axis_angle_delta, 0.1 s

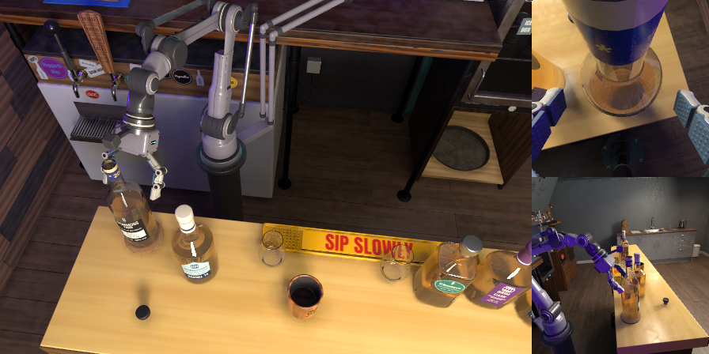R 205 -345 175, 33 -51 -80, -86 -50 -3, 106. Camera 782 -432 928, -46 37 -81, 62 79 1

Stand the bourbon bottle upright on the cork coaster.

position: -1.3 2.3 3.5; rotation: -0.12 -0.99 0.05 0.1; gripper: 10.6
